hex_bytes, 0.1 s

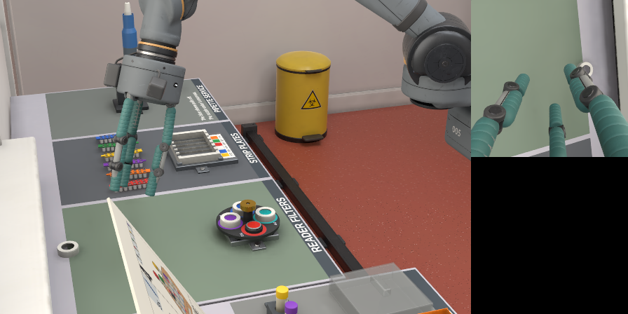R -171 536 1021, -21 91 -35, -55 -41 -73, 53. Camera 643, 0 43 90, 100 0 0

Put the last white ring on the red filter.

7588BD8747698027DE962
